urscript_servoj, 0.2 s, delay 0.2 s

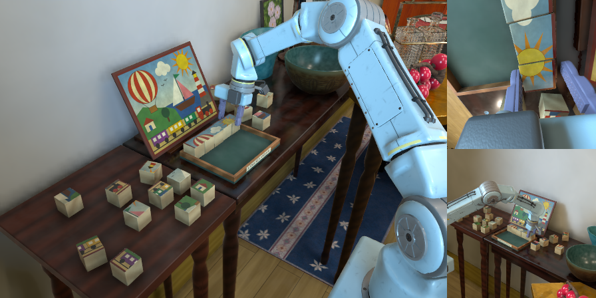R joints 43 56 26 72 -32 72 -129, 611 -279 45, 0 21 -98, 100 -2 0, 49. Torso joints 540. Base. Camera 104 513 595, 47 -68 -57, -82 -58 1
servoj([0.7567, 0.9842, 0.4518, 1.2483, -0.5582, 1.2555, -2.2595])
rq_move(83)
set_torso([0.540])
set_base([0.000, 0.000, 0.0000])

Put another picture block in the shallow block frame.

servoj([0.7576, 0.9278, 0.4546, 1.2262, -0.5626, 1.3421, -2.2788])
